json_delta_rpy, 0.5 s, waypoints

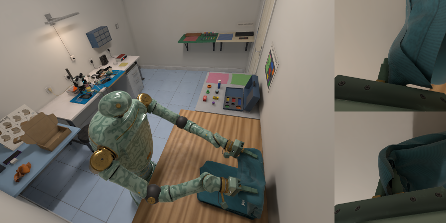R 785 -104 1074, 98 13 -14, -14 1 -99, 9. L 790 82 1079, 97 -21 -13, -13 1 -99, 9. Base. Camera 606 -467 1884, -35 66 -67, 93 35 -14

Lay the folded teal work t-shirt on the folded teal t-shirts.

{"right": {"position": {"x": -145.4, "y": 7.2, "z": -127.1}, "rotation": {"roll": 0.5, "pitch": 12.7, "yaw": 0.6}, "grip": 0.06}, "left": {"position": {"x": -145.7, "y": 6.4, "z": -127.1}, "rotation": {"roll": 0.5, "pitch": 13.0, "yaw": -0.1}, "grip": 0.00}}
